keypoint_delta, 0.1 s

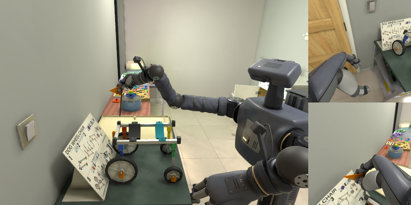R -173 291 975, -73 67 -15, -32 -15 93, 0, tips 15 41 124, 24 51 126, 6 52 125, -10 43 56, -22 42 50. L 149 396 400, -7 87 49, 99 0 14, 59, tips 15 -10 125, 24 -83 125, 7 -83 125, -10 -40 66, -21 -39 59. Base. Camera 1523, 0 35 94, 100 -1 0

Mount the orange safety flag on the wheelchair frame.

R481500463503508526509509527t507542473i491474485m498480488r500500500l500500500 L500500500505500501496500499i500501500m500500500r500500499l500500500
